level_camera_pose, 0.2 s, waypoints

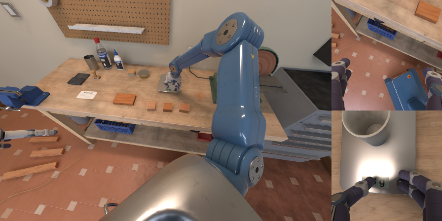R 53 545 635, -6 94 34, 99 9 -7, 43, tips 0 -31 145, 12 29 146, -12 29 146. L -460 357 153, -1 91 42, 97 -9 21, 126, tips 0 75 145, 12 -74 147, -12 -74 147. Camera 590, 1 80 60, 100 -1 0
R513636409494594534599509493043t500500500i500500500m500500500 L385589288499591542597491521126t500500500i500500500m500500500

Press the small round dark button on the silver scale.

R513637409494594534599509493044
